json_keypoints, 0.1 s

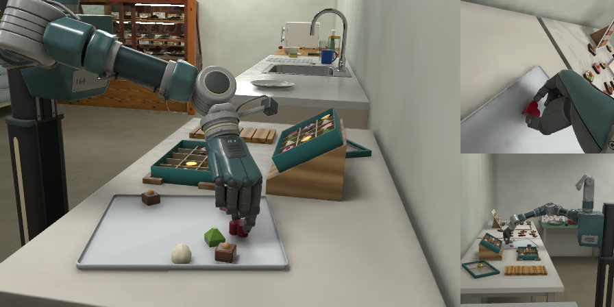R 709 -295 31, 0 0 -100, 75 -66 0, 16, tips 15 24 125, 15 67 126, 6 43 74, -10 41 66, -21 39 59. Base. Camera 992 -927 352, -42 86 -29, 90 44 3
{"arm": {"points": [709.4, -295.0, 151.0, 696.0, -282.8, 31.0, 723.0, -306.6, 31.0], "thumb": [15.0, 24.0, 124.7], "index": [15.0, 66.7, 125.6], "middle": [6.0, 43.1, 73.7], "ring": [-10.0, 40.5, 66.1], "little": [-21.5, 39.1, 59.5]}, "base": [0.0, 0.0, 0.000]}

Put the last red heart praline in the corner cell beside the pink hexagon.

{"arm": {"points": [709.7, -294.8, 152.1, 702.2, -287.9, 32.1, 717.3, -301.2, 32.1], "thumb": [15.0, 29.1, 123.7], "index": [15.0, 62.4, 124.7], "middle": [5.7, 43.2, 73.3], "ring": [-10.0, 40.5, 64.1], "little": [-21.5, 39.3, 59.0]}}
